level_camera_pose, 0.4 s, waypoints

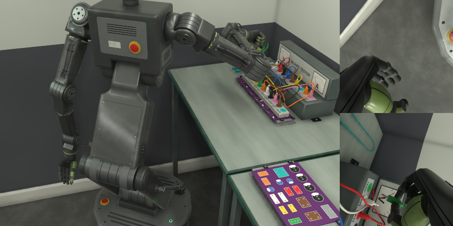R 454 697 1588, 81 52 -26, 30 2 95, 1, tips 18 35 106, 19 56 108, 6 45 63, -10 43 56, -22 42 51. L -496 1230 1248, 6 65 -75, 41 -71 -58, 36, tips 15 -21 124, 21 -72 126, 4 -73 125, -12 -73 122, -27 -75 109. Base. Camera 1668, 0 55 83, 100 1 0
R614674647581552474530502595001t500500500i500500500m500500500r500500500l500500500 L376807562506565425541429442036t500500500i500500500m500500500r500500500l500500500 B500500500

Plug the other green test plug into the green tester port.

R629679652590534472530501595000t501508496i502490494l501499501 L376807562506565424540429442037l500499500 B500501500
